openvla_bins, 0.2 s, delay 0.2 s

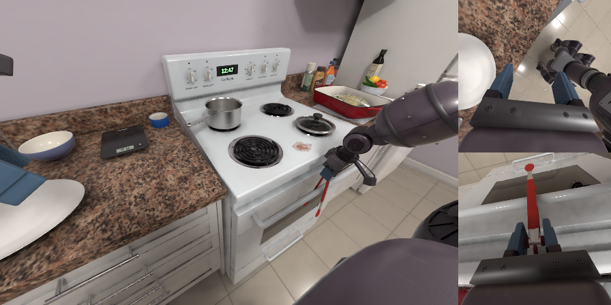R 378 80 613, -9 68 72, -86 32 -40, 29. L -283 30 212, 26 57 78, 83 29 -48, 72. Camera 1307, 0 -79 -61

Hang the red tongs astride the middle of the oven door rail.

128 131 131 128 128 128 0 128 128 128 128 128 128 194
